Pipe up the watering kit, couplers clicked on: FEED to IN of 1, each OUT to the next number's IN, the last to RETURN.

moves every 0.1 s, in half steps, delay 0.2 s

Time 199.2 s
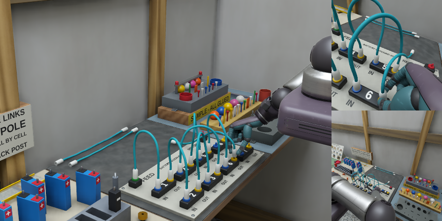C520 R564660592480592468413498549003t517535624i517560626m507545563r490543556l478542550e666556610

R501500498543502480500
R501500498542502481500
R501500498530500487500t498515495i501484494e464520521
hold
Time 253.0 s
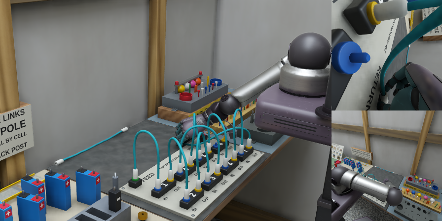C520 R521673636457576549424500435007t515530624i515562626m506543574r490540566l478539559e632579629

Rt501505498i501495498
Rt501511497i501490496m500500497r500500497l501500498
R501498498498500499500t501514495i502487495
R501488498494500495500m500500497r500500497l501501497
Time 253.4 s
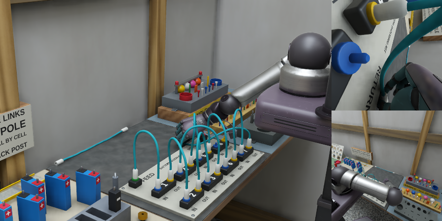C520 R521673636457576549424500435004t515532624i516559625m506543574r490540565l478539559e632579629

R501470498487500490500t501513496m500500497r500500497
R501442498480502483500m500500497l501501498
R502414497474502478500m500500497r500500497l500500498
R508388493471502476500
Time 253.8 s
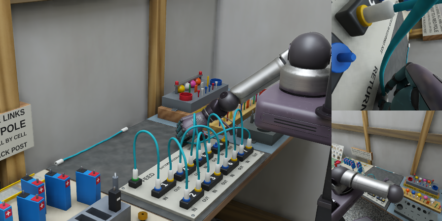C520 R521669636461581544424499435003t515533624i516559625m506544569r490541561l479540555e629571631

R515372486468502476500m500500497r500501497l500500498
R524364481469502474500e470336473
R532366474469502474500m500500497r500501498l500501498e477346460
R537370468469502474500e486364452
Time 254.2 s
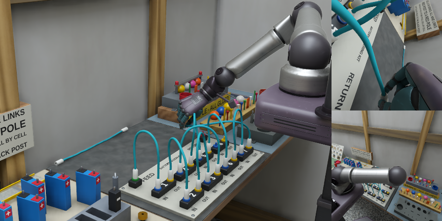C520 R523652634473591531423499436003t515533624i516559625m506544567r490541558l478540553e623550632

R545378456466502475500m500501498r500501498l500501498e501384446
R556392445466502475500
R569412432466502475500
R579448422469502474500
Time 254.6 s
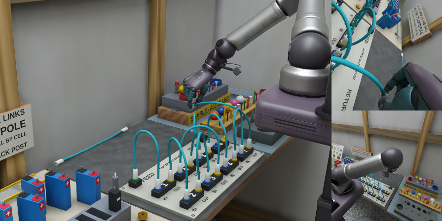C520 R530631628488598514422499437004t515533624i516559625m506545564r490542556l478541551e621525624

R583488420469502474500
R573542440468502473500
R556586469466502475500
R533618502466502475500
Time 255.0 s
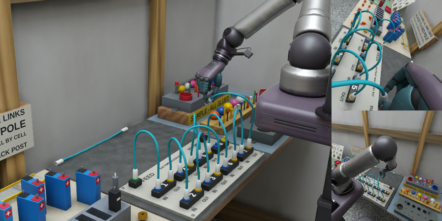C520 R544623614503600495421499438004t515533624i516559625m506545564r490542556l478542551e624513616

R516630522468502476500
R504622531469502474500
R500604530469502474500
R499578524471500476500
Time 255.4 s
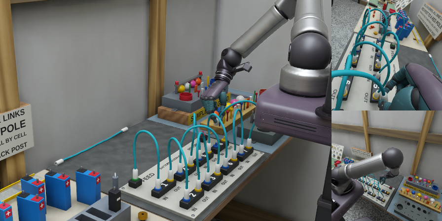C520 R550642614517595475420498440004t515533624i516559625m506545564r490542556l478542551e618526625

R498556519474500478500
R500530510484500485500
hold
hold
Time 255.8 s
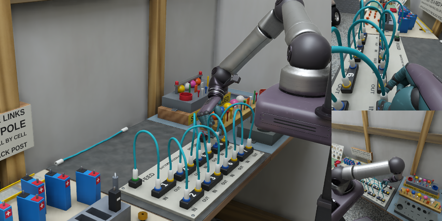C520 R550655618530586459420499440004t515533624i516559625m506545564r490542556l478542551e607544633

hold
R500500497
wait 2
R501504496
R502510494
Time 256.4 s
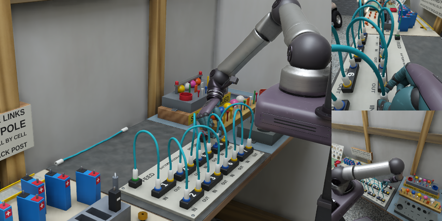C520 R550656618531585457420500441004t515533624i516559625m506545564r490542556l478542551e605547634

R502516494
R502518497502500501500
R501512498513500510500
R502504497524502521500
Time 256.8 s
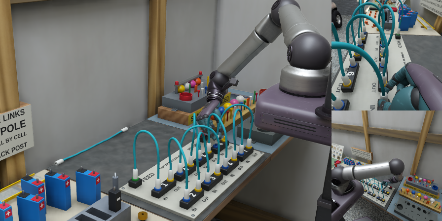C520 R550658617531585457420500441004t515533624i516559625m506545564r490542556l478542551e605548634

R504498495531502528500
R505500496534502531500
R504500498536502532500
R504500498536502532500
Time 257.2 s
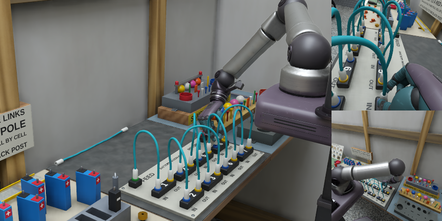C520 R551659617521593468419498441004t516533624i516558625m506545564r490542556l478542551e610545633

R502500497538500533500
R502500497534500531500
R501500498526500522500
hold
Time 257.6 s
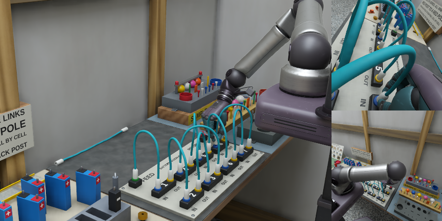C520 R550659618503599489420496441004t516533624i516558625m506545564r490542556l478542551e622542630

hold
hold
R500502500t501517495i503484494r500501500
R501504498t502528488i505473487r500501501l501500501
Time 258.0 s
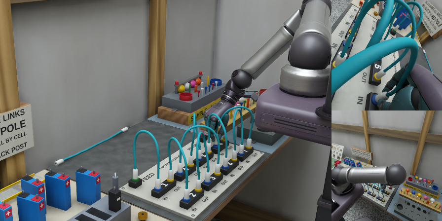C520 R550660618496600497420495441004t516533624i516558625m506545564r490542556l478542551e629543629

R502510497t503536483i507466481
R502518497t503536482
R501524498r500500499
R501528498i507466480m500500499l500500499
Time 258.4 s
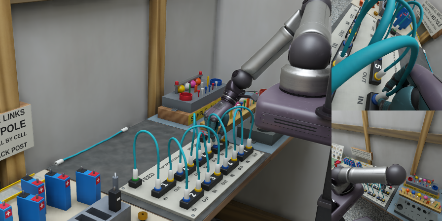C520 R550660618496600497420495441002t516534624i516558625m506545564r490543557l478542551e629543629

R501528498i507465480
R500520500
hold
hold
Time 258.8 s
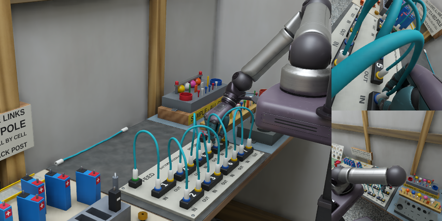C520 R551662618496600497420495441002t516534623i516558625m506545563r490543556l478542551e629545629

R498512499t502529487i505471486
R498504499t501521492i503478491
R498496499t501517495i503483494
R501488496t499513496i499486495
Rt499511497i495488495
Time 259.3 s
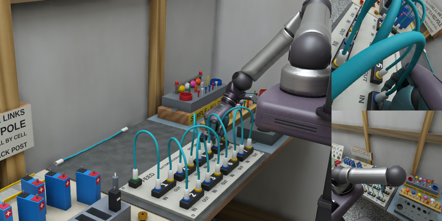C520 R551661618496600497420495441002t517534623i522558625m506545563r490543556l478542551e629544629

Rt501510497i499490496
Rt502509497i501491497
Rt502508498i501493498
hold
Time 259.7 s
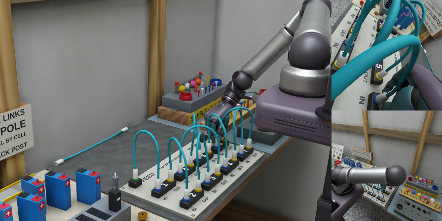C520 R551661617496600497420495441004t515533624i516559625m506545563r490543556l478542551e629544629

R500492500499502502500t500506499i500495499
R498486503502508504500t500502499i501498499
R494478508502516507500t500499500i501501500
R480464517506526509500t500497500i500503500
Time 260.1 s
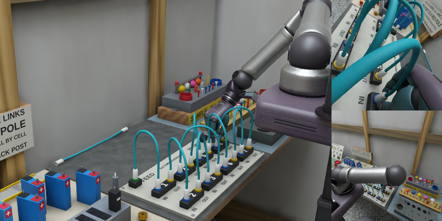C520 R551660618496600497419494441005t516532625i516559626m506545562r490543556l478542551e629543629

R464452528510534510500t500495500i499505500
R439452542513540510500t499497500i499505500m500500502r500499502l500499501
R417462550514542508500m500497504r500497503l501498505
R400480553514542505500m500500505r500498506l500499504
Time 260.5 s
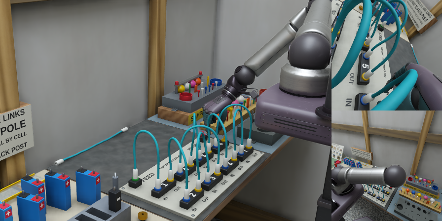C520 R546654622490600502412492454010t516528624i516563625m506545563r490543556l478542551e633541626

R392492551515542504500m500498506r500499504l501498504
R390502550517540500500m500500507l500499504
R390506550518540499500r500500502l501500504
R388510549521540496500m500501504r500500502
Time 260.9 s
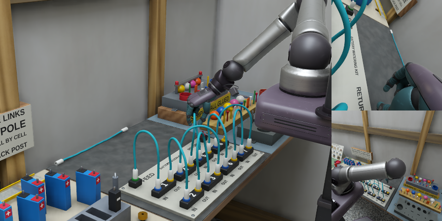C520 R529650631489599512403492477011t515528624i516565626m506543569r490540561l479539556e624537629

R388512549522540494500r500500502
R388514549523538492500r500500502l500500501e314476475
R388514549524538491500r500500502e310482457
R388514549527538490500r500500502e305490436
